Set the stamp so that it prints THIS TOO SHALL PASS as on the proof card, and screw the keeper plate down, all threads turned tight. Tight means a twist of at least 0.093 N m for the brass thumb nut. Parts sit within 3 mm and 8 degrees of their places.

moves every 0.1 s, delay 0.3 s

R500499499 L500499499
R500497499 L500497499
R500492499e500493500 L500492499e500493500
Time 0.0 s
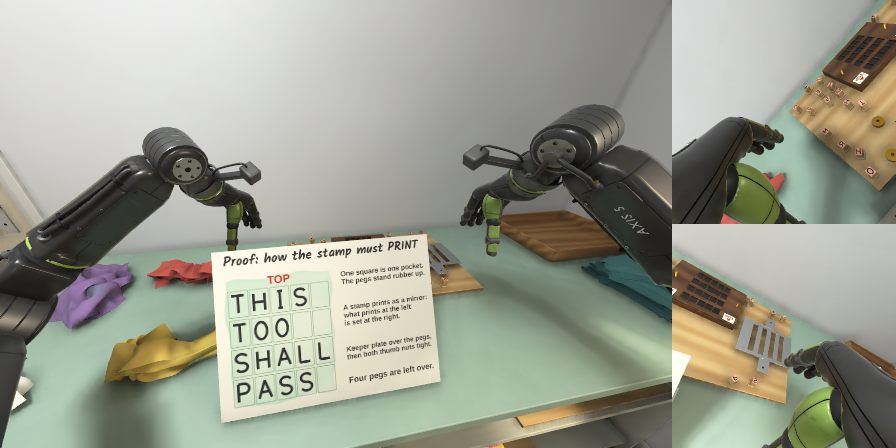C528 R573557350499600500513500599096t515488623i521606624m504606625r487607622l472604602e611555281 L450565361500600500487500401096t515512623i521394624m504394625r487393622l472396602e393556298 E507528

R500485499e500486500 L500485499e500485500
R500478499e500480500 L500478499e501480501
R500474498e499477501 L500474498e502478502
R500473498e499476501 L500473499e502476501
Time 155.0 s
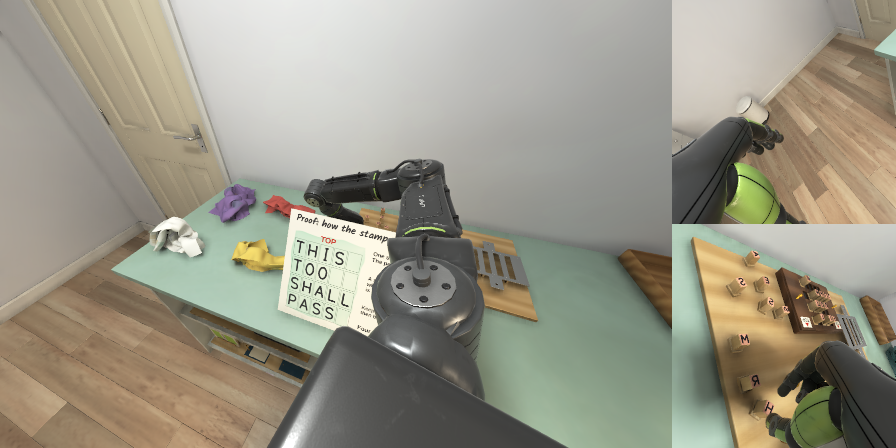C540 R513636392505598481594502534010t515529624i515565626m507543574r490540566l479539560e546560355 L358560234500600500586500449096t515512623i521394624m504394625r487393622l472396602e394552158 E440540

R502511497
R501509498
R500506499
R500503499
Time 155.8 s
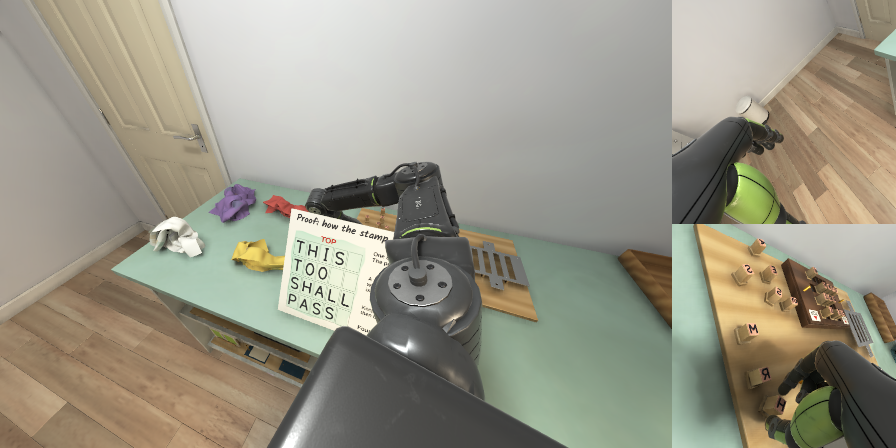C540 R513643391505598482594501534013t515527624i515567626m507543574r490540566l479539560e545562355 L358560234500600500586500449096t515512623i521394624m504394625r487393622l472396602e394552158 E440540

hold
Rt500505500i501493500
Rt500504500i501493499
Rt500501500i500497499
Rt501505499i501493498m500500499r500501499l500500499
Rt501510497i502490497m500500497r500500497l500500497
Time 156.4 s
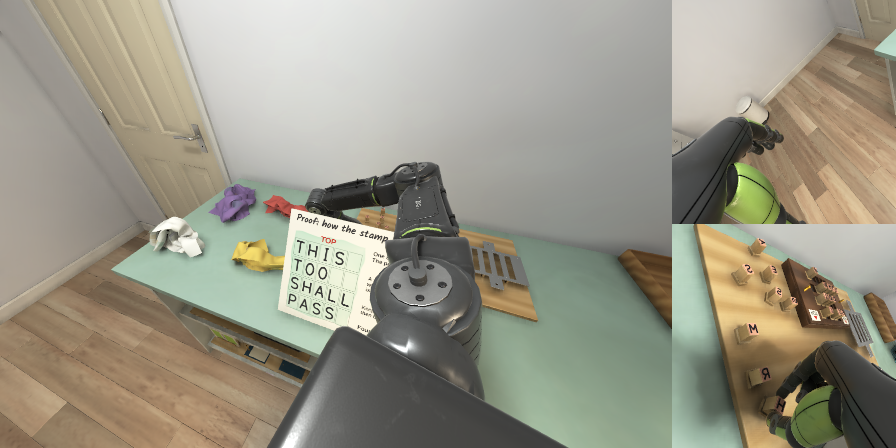C540 R513643391505598482594501534006t515531624i515561626m507543574r490540566l479539560e545562355 L358560234500600500586500449096t515512623i521394624m504394625r487393622l472396602e394552158 E440540

Rt501512496i502488496
R500494499i502489496m500500497r500500497l501500497
R500485499t501512496i502487496m500500497r500500497l501501497
R504476499500499500500i502488496m500500497r500500497
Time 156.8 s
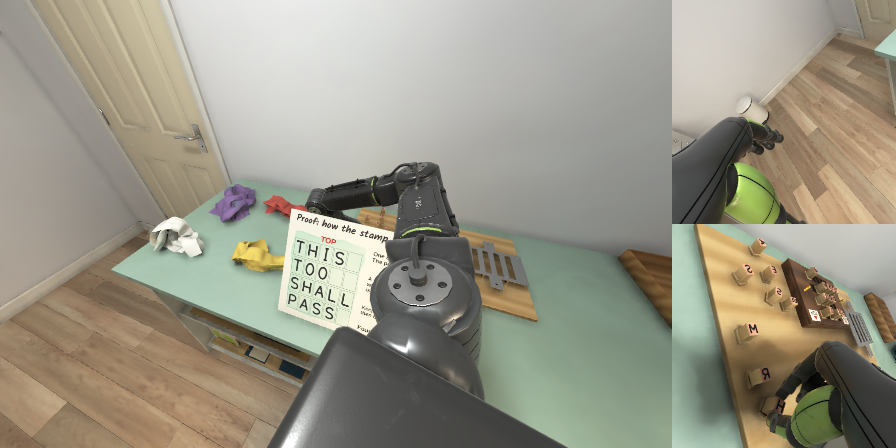C540 R513643391505598482594502534004t515532625i516558626m507544573r490540565l479539559e545562355 L358560234500600500586500449096t515512623i521394624m504394625r487393622l472396602e394552158 E440540

R511471500500496500500m500500497r500500497l500500498
R521472502500492500500t501512497m500500497r500500497l500500498
R532478504500488500500
R539486505500485500500m500500497r500501498l500501498
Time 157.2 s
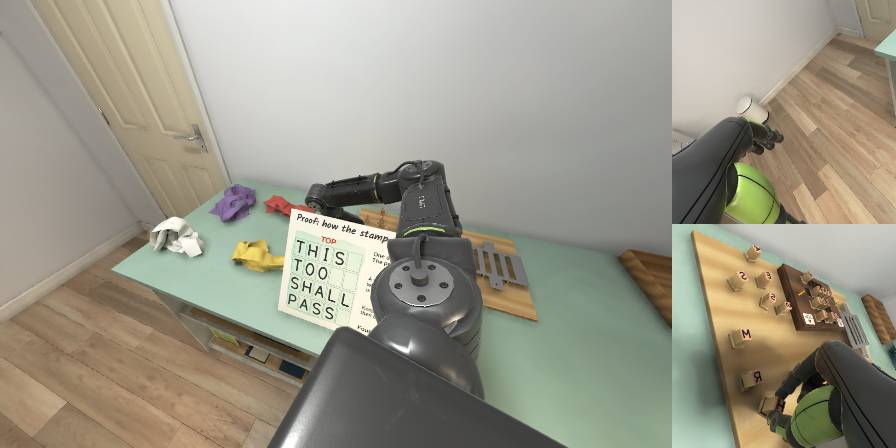C540 R514637391505598482594502535003t515532624i516558626m507544569r490540561l479540555e548560354 L358560234500600500586500449096t515512623i521394624m504394625r487393622l472396602e394552158 E440540

R542493505500484500500
R543497506500484500500e535493479
R543498506500484500500m500501498r499501499l500501499e533494477
R543498505500484500500e531493475
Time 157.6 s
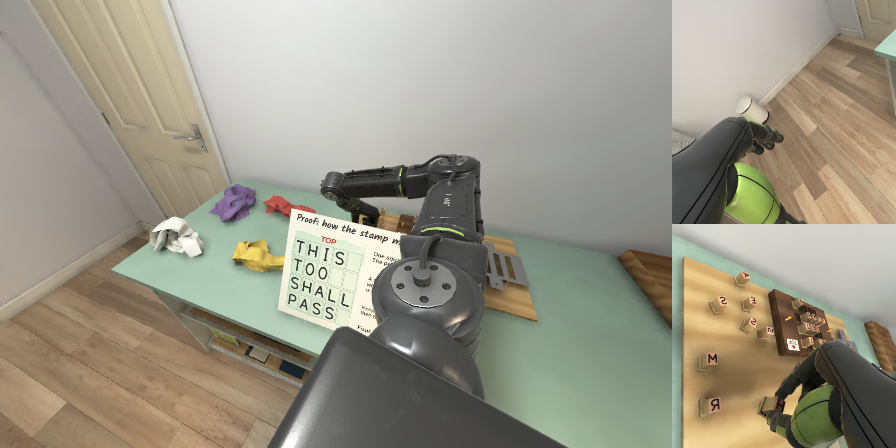C540 R529628394508598483585502553004t515532624i516558626m507544565r491540558l479540552e565554346 L358560234500600500586500449096t515512623i521394624m504394625r487393622l472396602e394552158 E440540

R543498505501484500500
R543499505501483500500r500502499
R543499505500483500500
R543499505500484500500
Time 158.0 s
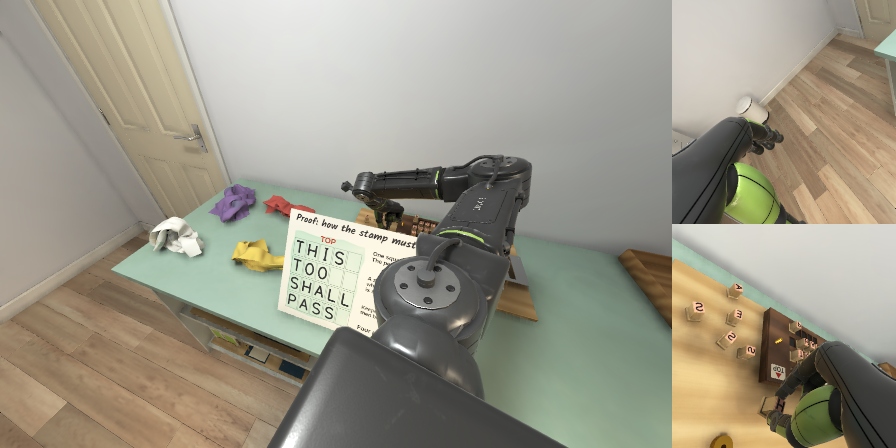C540 R548627397512598486569502572004t515532624i516558626m507545563r490541557l478542551e579551335 L358560235500600500586500449096t515512623i521394624m504394625r487393622l472396602e393552158 E440540

R541499504501485500500
R534503503501487500500e513496481
R524510502501491500500e507502490
R513514501500495500500e502505498
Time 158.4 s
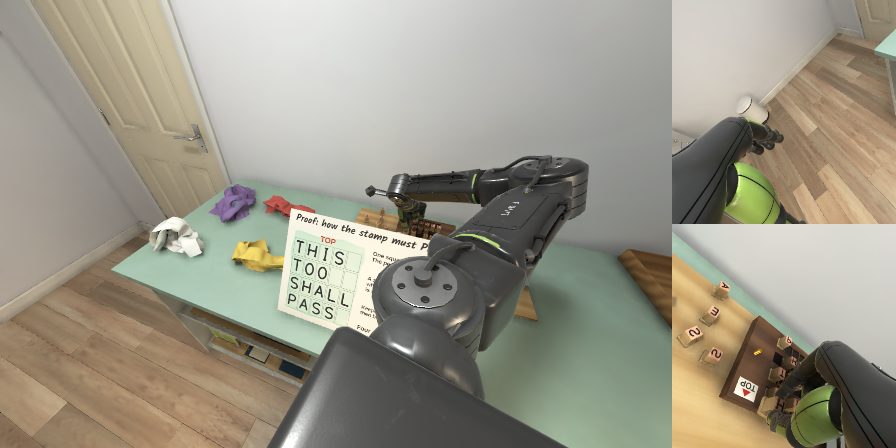C540 R566628400515598490549501587004t515532624i516558626m507545563r490543556l478542551e587546324 L357560235500600500586500449096t515512623i521394624m504394625r487393622l472396602e393552158 E440540

R505513500500498500500e499503502
R500508499e499502502
R499503499t502512496
hold
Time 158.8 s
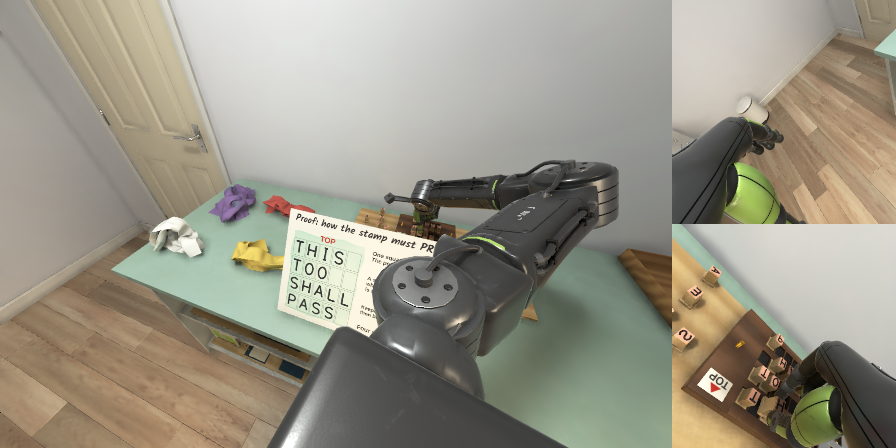C540 R576633401516598492538501593004t515532624i516558626m507545563r490543556l478542551e589547322 L357560235500600500586500449096t515512623i521394624m504394625r487393622l472396602e393552158 E440540

hold
hold
R500499499500501500500
R501501500501503500500
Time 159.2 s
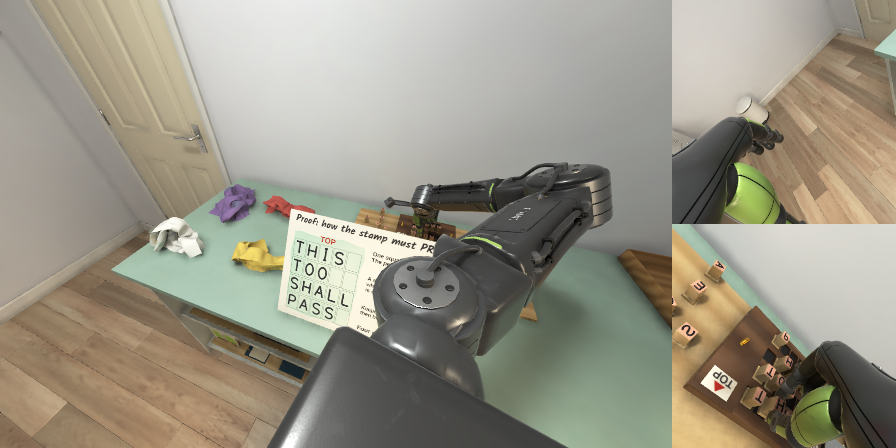C540 R576635401516598493538501593004t515532624i516558626m507545563r490543556l478542551e589548323 L357560234500600500586500449096t515512623i521394624m504394625r487393622l472396602e393552158 E440540

R501502500501504499500
R500501499
R500501499
R500502499
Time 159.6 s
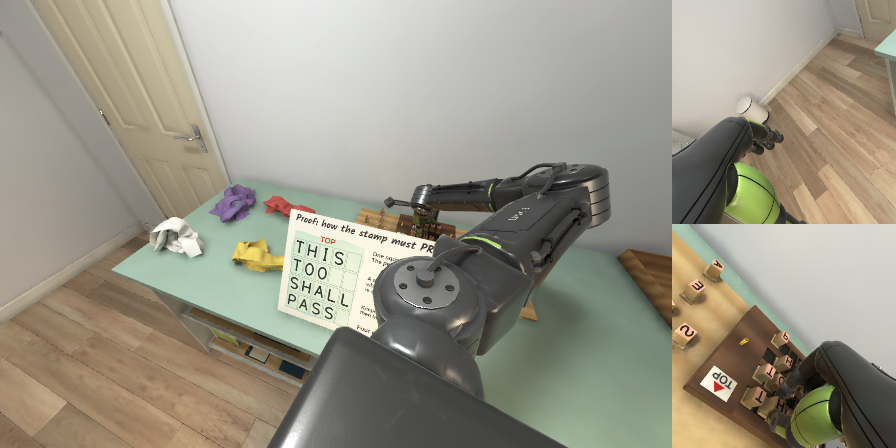C540 R576636401516598493540500591004t515532624i516558626m507545563r490543556l478542551e588548324 L357560235500600500586500449096t515512623i521394624m504394625r487393622l472396602e393552158 E440540

R500503499
R500503499
R500502499
R499501499
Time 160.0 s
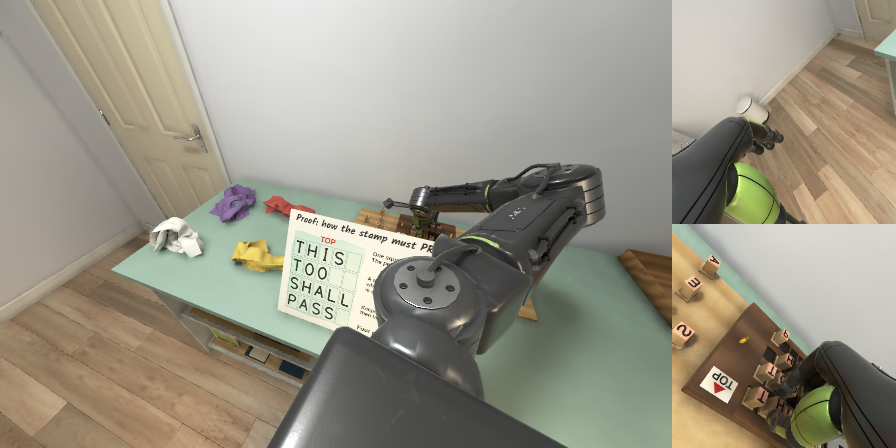C540 R576637401516598493542500591004t515532624i516558626m507545563r490543556l478542551e588549324 L357560235500600500586500449096t515512623i521394624m504394625r487393622l472396602e393552158 E440540

hold
hold
hold
Rt501506498i500494498
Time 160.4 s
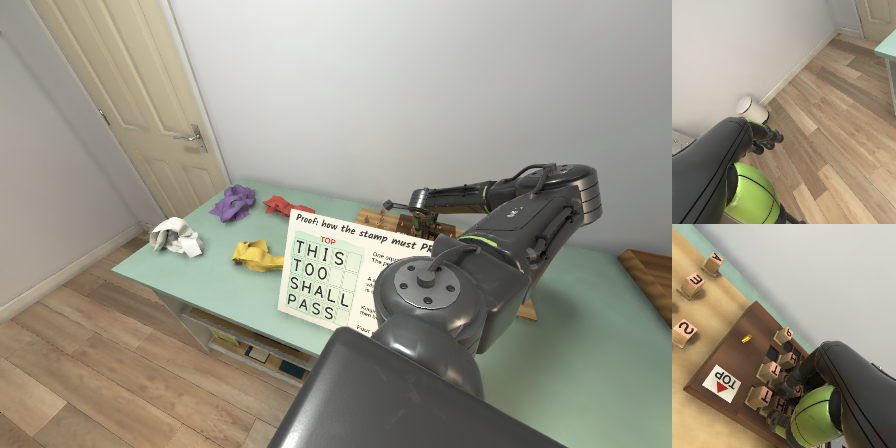C540 R576638401516598493542500591004t516533624i516558626m507545563r490543556l478542551e587549325 L357560234500600500586500449096t515512623i521394624m504394625r487393622l472396602e393552158 E440540

Rt499500500i500499500
R500498498t500498500i500502500
Rt500496500i500504500
Rt501496500i500504500
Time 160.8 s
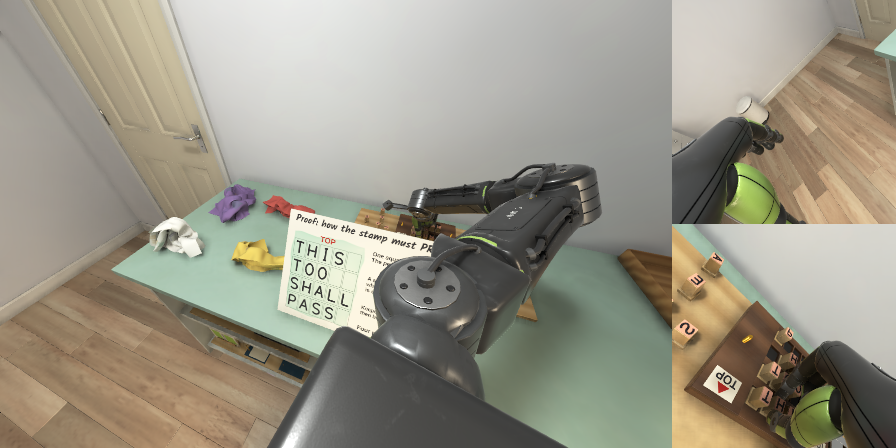C540 R576638401517598493542500591005t515532624i516559626m507545563r490543556l478542551e587549325 L357560234500600500586500449096t515512623i521394624m504394625r487393622l472396602e393552158 E440540

Ri500503500
Rt500501500i500503500m500499505r500500503l500500503
Rt499501500i499502499m500499504r500499504l500499503
Rm500498505r500499503
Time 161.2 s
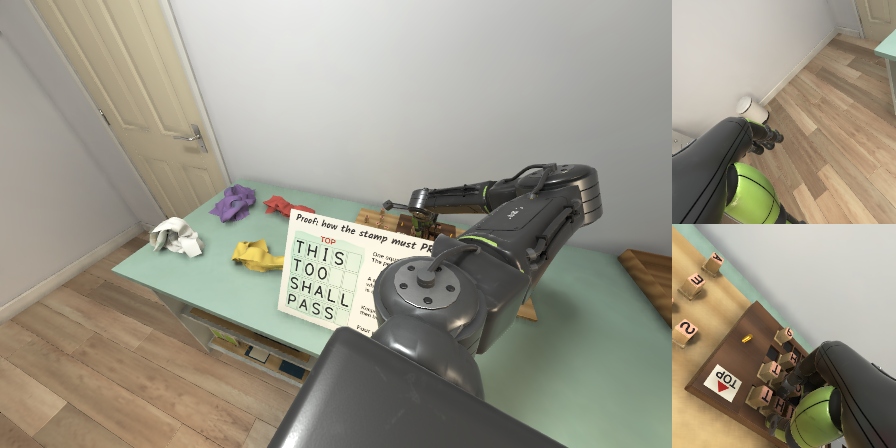C540 R576638401516598493542500591010t515528624i516562626m507545563r490543556l478542551e587549325 L357560234500600500586500449096t515512623i521394624m504394625r487393622l472396602e393552158 E440540

Rm499500505r500497504l501498503
Rm499500505r500498504l501498503
Rm500501504l500500502
R500494498m500500502r500500502l500500502
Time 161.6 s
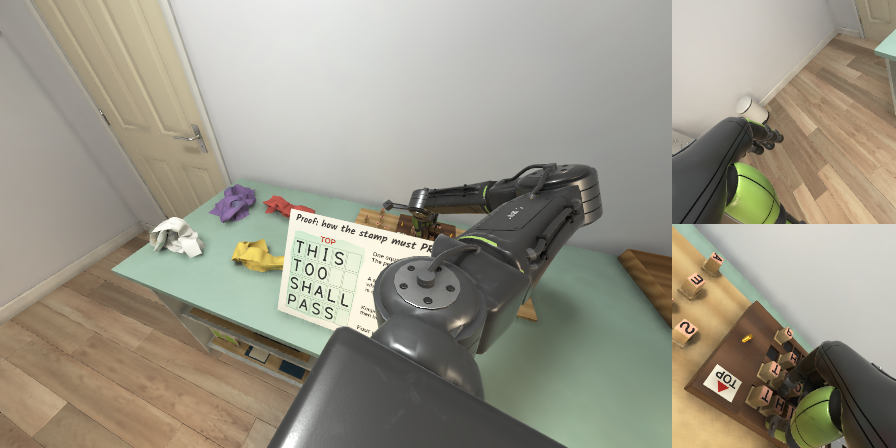C540 R576638401516598493542500591011t515528624i515565625m507543567r490542560l478541554e587549325 L357560234500600500586500449096t515512623i521394624m504394625r487393622l472396602e393552158 E440540

R500486498m500500502r500500502l500500502
R494482503500502501500
R484484510501506503500r500500502l500500502
R474490516502510504500
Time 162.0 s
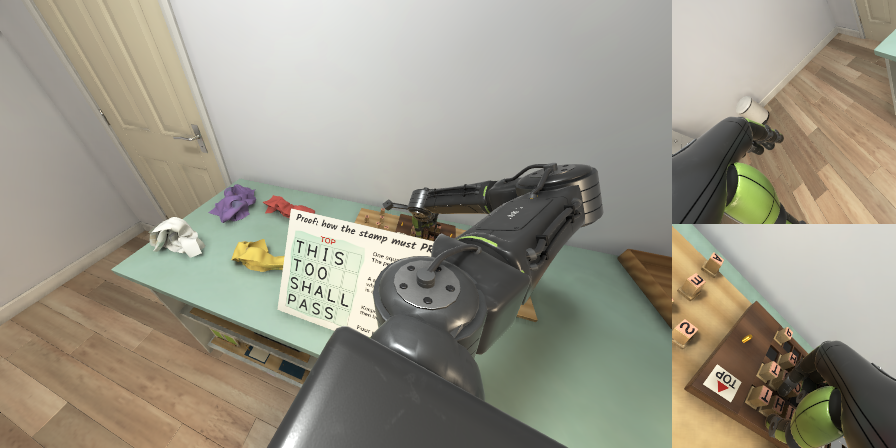C540 R576637401516598493541500591011t515528624i515566625m506543572r490540563l478540557e588549324 L357560234500600500586500449096t515512623i521394624m504394625r487393622l472396602e393552158 E440540

R467495520502512505500
R463498522503513506500
R462498522504514505500m500500501
R464498520504514505500
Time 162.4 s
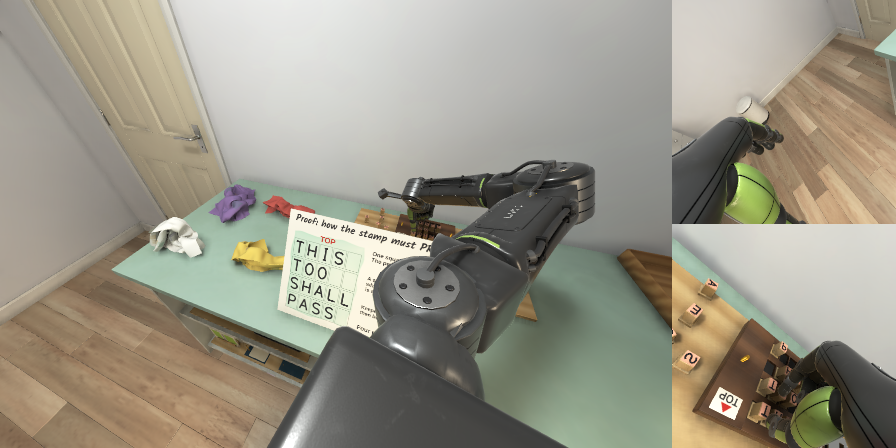C540 R569632406512599493549500587011t515528624i515566625m506543573r490540566l478539559e585549328 L357560235500600500586500449096t515512623i521394624m504394625r487393622l472396602e393552158 E440540

R465498519504513505500
R470501516504511504500
R477505512503508503500
R487508507502505501500
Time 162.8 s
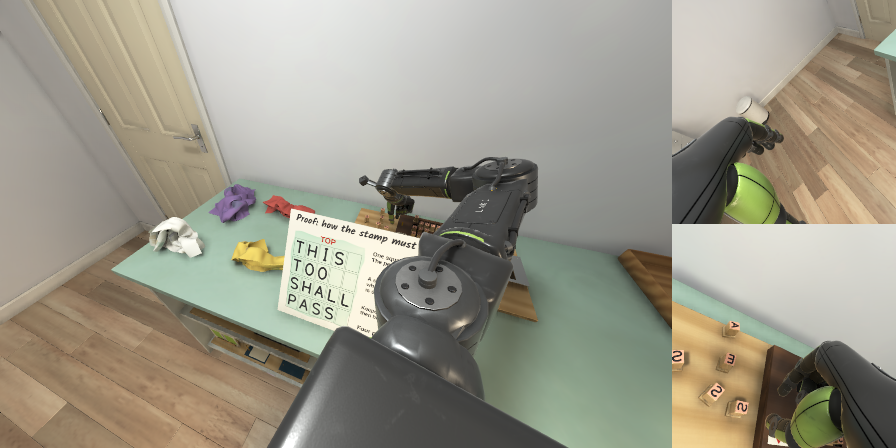C540 R553631415502600496566502575011t515528624i515566625m506543574r490540566l478539560e575553339 L357560234500600500586500449096t515512623i521394624m504394625r487393622l472396602e393552158 E440540

R495510502
R500507499
R501502499500500501500
hold
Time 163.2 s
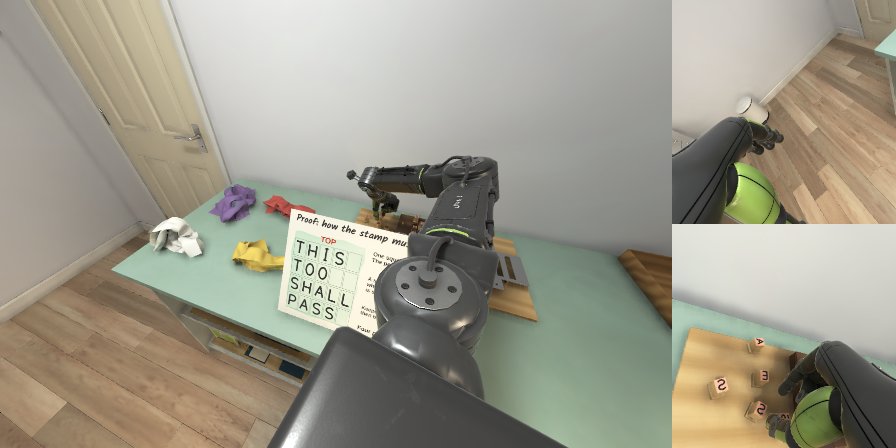C540 R542634422498600500576502566011t515528624i515566625m506543574r490540566l478539560e564556347 L358560234500600500586500449096t515512623i521394624m504394625r487393622l472396602e394552158 E440540

hold
hold
R500503498t500498500i500501500
R500507498501501499500
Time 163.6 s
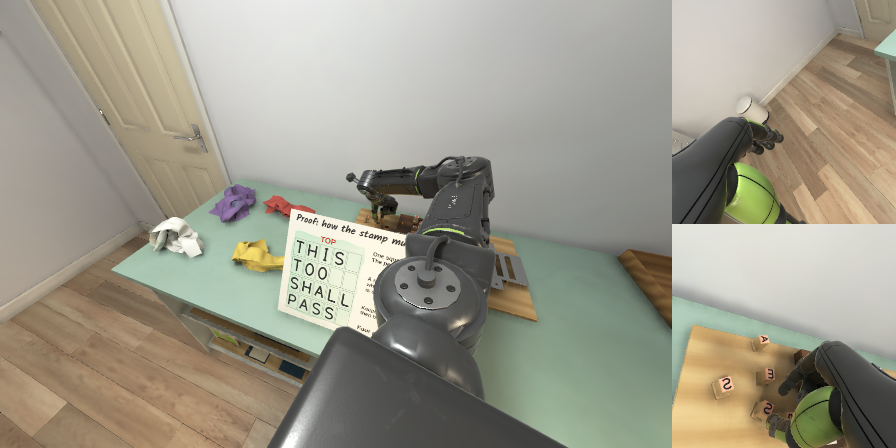C540 R542636422497600499576503565011t515528624i515566625m506543574r490540566l478539560e564556347 L358560234500600500586500449096t515512623i521394624m504394625r487393622l472396602e393552158 E440540

R500510499t500499500
R499511499
R500509499
R501506499
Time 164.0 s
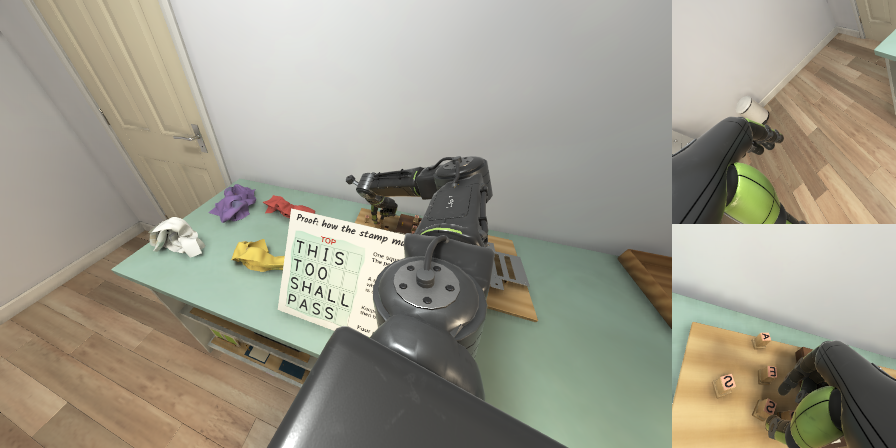C540 R542639422498600500576502565013t515527624i515566625m506543574r490540566l478539560e562556348 L358560234500600500586500449096t515512623i521394624m504394625r487393622l472396602e393552158 E440540

R500503498
hold
hold
hold
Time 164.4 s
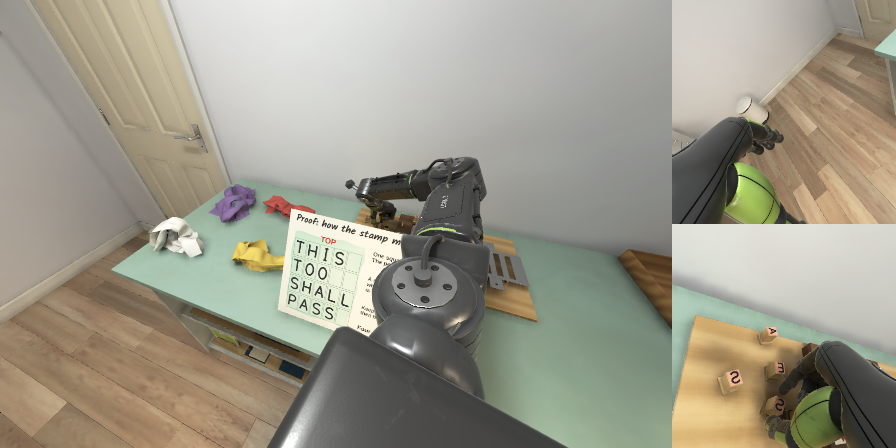C540 R542643422498600500576501565013t515527624i515566625m506543574r490540566l478539560e561557349 L358560234500600500586500449096t515512623i521394624m504394625r487393622l472396602e393552158 E440540

Rt500505500i500496500
hold
Ri500496500
Rt500504500i500496500
Rt500504500i500496500
Rt500504500i500495500
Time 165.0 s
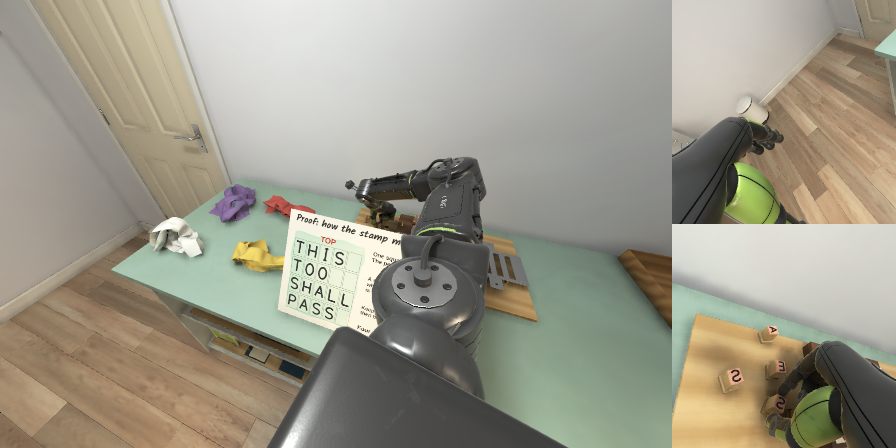C540 R542643422498600500576502565008t515530624i515564625m506543574r490540566l478539560e561557349 L358560234500600500586500449096t515512623i521394624m504394625r487393622l472396602e393552158 E440540

Rt500502499i500497499
Rt501506498i501493498m500500498r500501498l501500498
Rt501511496i502489496m500500497r500500497
Rm500500497r500500497l501500497
R500493499t501512497i502489497m500500497r500500497
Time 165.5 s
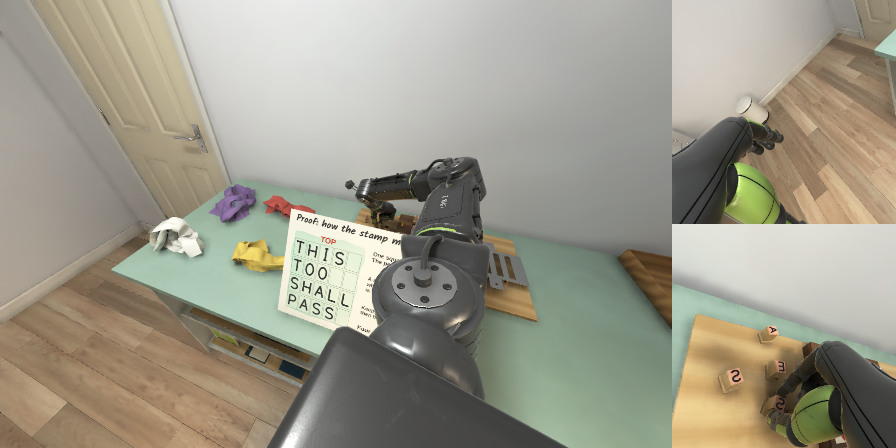C540 R542643422498600500576501565004t515533625i515561626m506543574r490540566l478539560e561557349 L358560234500600500586500449096t515512623i521394624m504394625r487393622l472396602e393552158 E440540

R500484499m500500497r500500497l501500498
R505476498500499500500t501511497m500500497r500500497l500500498
R512471498500496500500i501488496m500500497r500500497l500500498
R522472497500492500500e527495483
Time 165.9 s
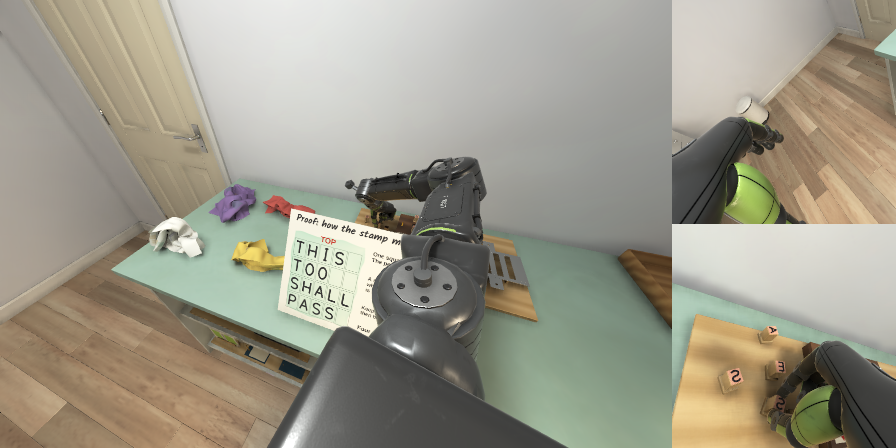C540 R542642422498600500576502565003t515534624i516560625m506543571r490540563l479539557e561557349 L358560234500600500586500449096t515512623i521394624m504394625r487393622l472396602e393552158 E440540

R533477496500488500500m500500497r500501497l500501498e533497477
R541486495500485500500
R545494495500484500500i502489496m500500497l500501498
R544498495501484500500
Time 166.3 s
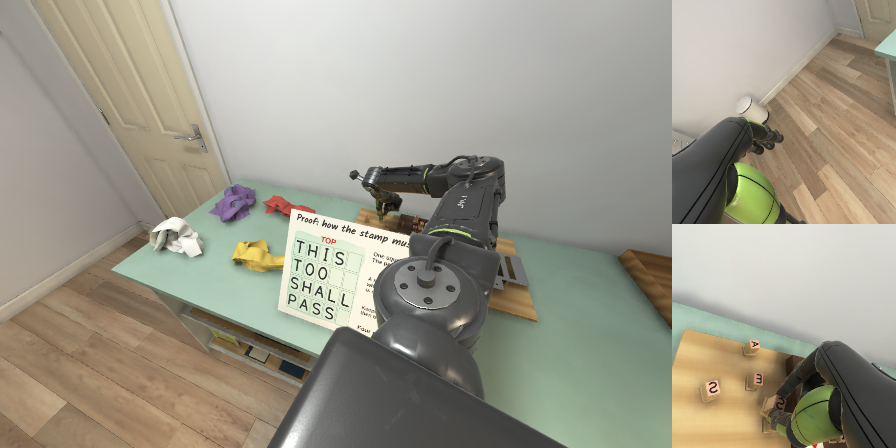C540 R547631421498600500572501570003t515534624i515560626m507544567r490540559l479539554e569554343 L358560234500600500586500449096t515512623i521394624m504394625r487393622l472396602e394552158 E440540

R542499495501485500500m500501498r499501499l500501499
R535503495500487500500
R525510496500490500500
R515514498500494500500m500501499r500502499l500501499
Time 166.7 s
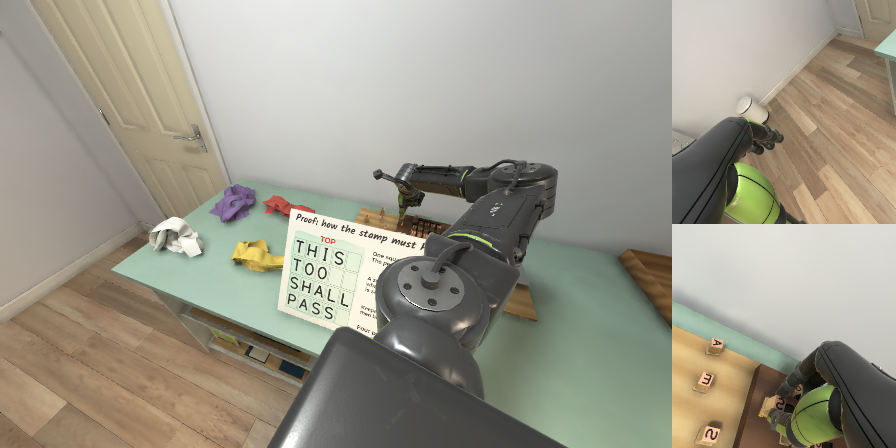C540 R565628420498600500553501585003t515534624i516560625m507544564r491541557l479541552e581552332 L357560234500600500586500449096t515512623i521394624m504394625r487393622l472396602e393552158 E440540

R506513499e499506502
R500509499e499505501
hold
hold
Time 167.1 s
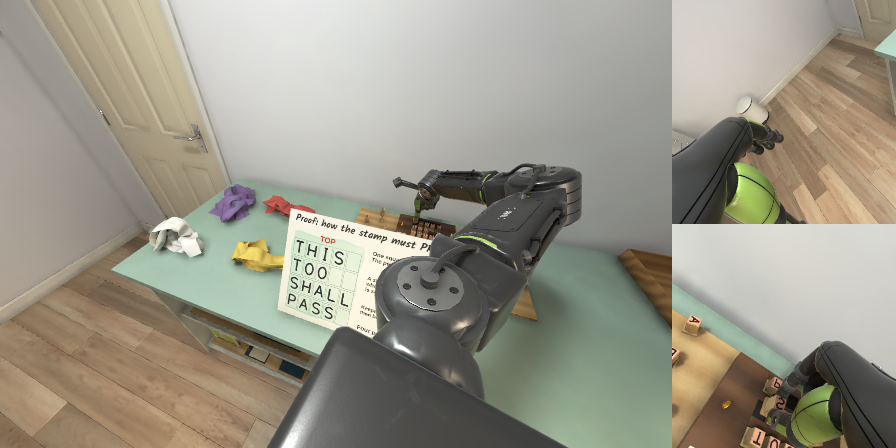C540 R577632419498600500540500592003t515534624i516560625m507545563r490542556l478542551e585551328 L357560235500600500586500449096t515512623i521394624m504394625r487393622l472396602e393552158 E440540

R500498499
hold
R500500500501501500500
R500501500501502500500
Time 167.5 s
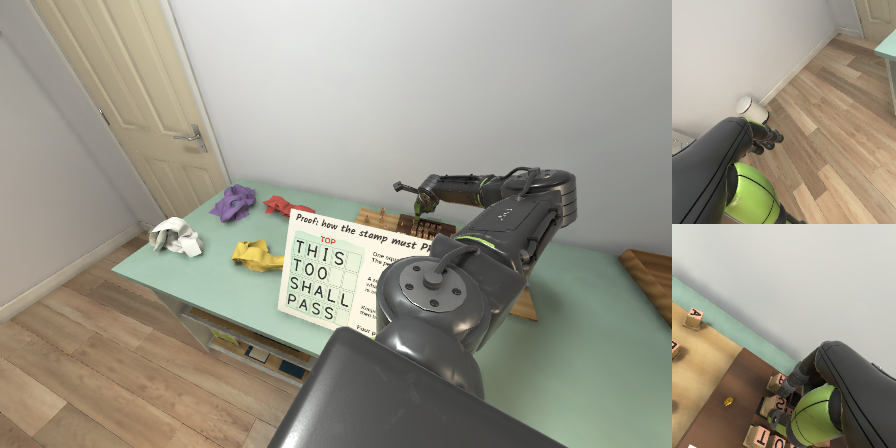C540 R577635419498600500539500592004t515534624i516560625m507545563r490543556l478542551e585553329 L357560234500600500586500449096t515512623i521394624m504394625r487393622l472396602e393552158 E440540

R500502500500502500500
R500503500
R500503499500501500500
R500503499
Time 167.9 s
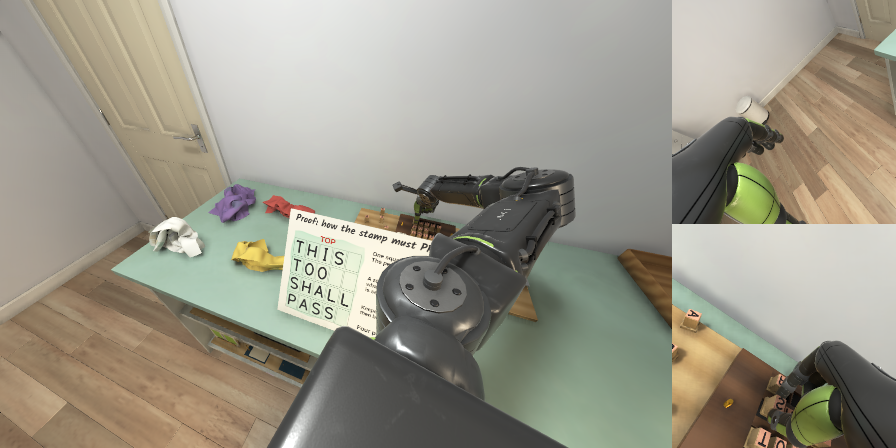C540 R577636419498600501542500591004t515534624i516560625m507545563r490543556l478542551e584553329 L357560234500600500586500449096t515512623i521394624m504394625r487393622l472396602e393552158 E440540

R500503499
R500503499
R500502499
hold
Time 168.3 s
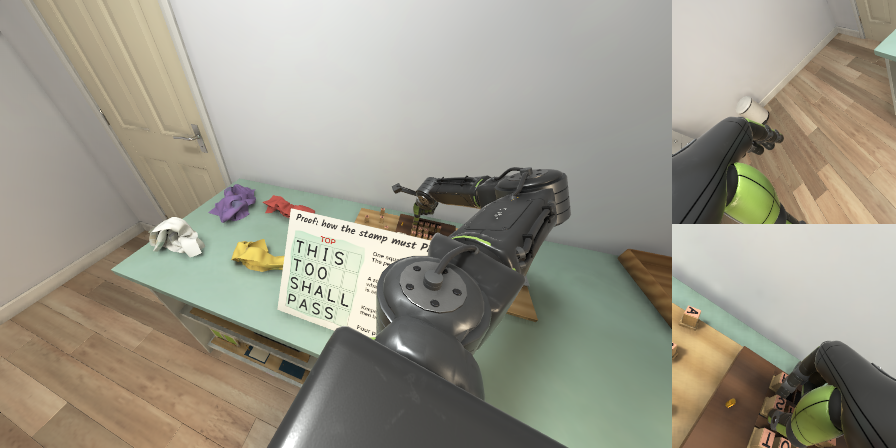C540 R577637419498600501542500591004t515534624i516560625m507545563r490543556l478542551e583554330 L357560234500600500586500449096t515512623i521394624m504394625r487393622l472396602e393552158 E440540

hold
Rt501506498i501495498
Rt499500500i500499500
Rt500498500i500502500
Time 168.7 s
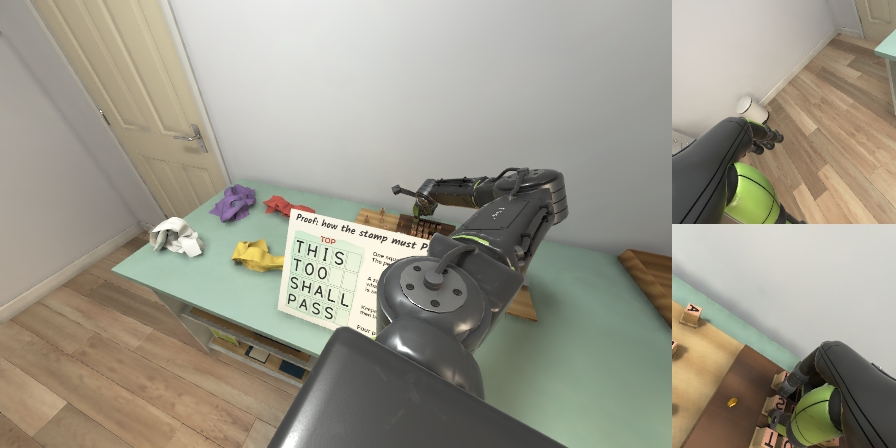C540 R577639419498600501542500591004t515533624i516560625m507545563r490543556l478542551e583554331 L357560234500600500586500449096t515512623i521394624m504394625r487393622l472396602e393552158 E440540

Rt500496500i499504500
hold
hold
Ri500501500m500500501
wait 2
